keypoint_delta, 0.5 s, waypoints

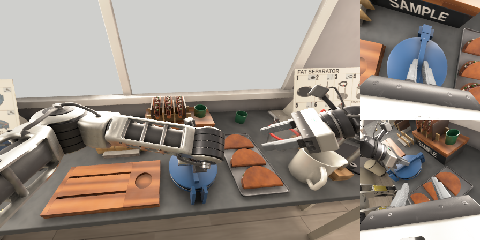R 248 262 276, -73 62 30, 39 0 92, 60. L 44 370 285, -5 86 50, 100 1 9, 14. Base. Head -2 36. Camera 432, 0 58 81, 100 0 0

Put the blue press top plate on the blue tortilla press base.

R500500499500499501500499501 L500505497486499501513499504 B500500500
